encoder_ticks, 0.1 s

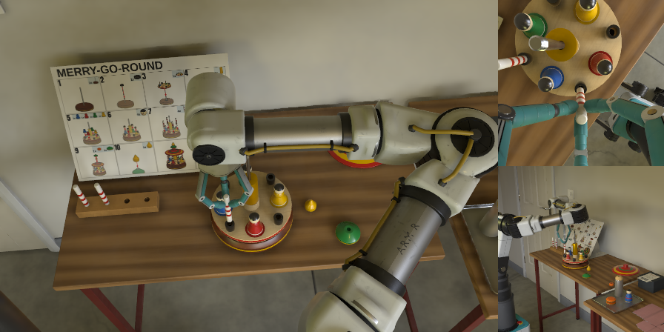R joints 117 53 -93 134 107 -91 -95, 453 -158 176, 0 0 -100, -100 7 0, 7, tips 0 -10 198, 9 5 199, -8 4 199. Torso joints 261. Base. Camera -40 -152 979, 58 -7 -81, -18 -98 -4
3375,2649,987,3574,3269,1013,970,7,0,-10,198,9,5,199,-8,4,199,261,0,0,2048

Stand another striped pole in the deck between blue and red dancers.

3375,2640,974,3570,3266,1017,972,0,0,1,195,-5,-3,193,7,-4,193,261,0,0,2048
